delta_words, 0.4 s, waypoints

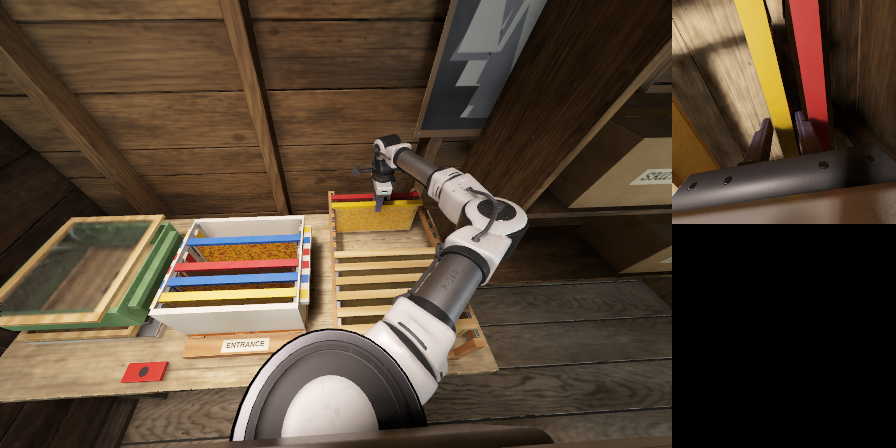R 147 564 583, 0 100 0, -5 0 100, 32. Base. Camera 731, 0 76 66, 100 0 0

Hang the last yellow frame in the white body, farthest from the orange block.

R right 0 close 32 B500500500
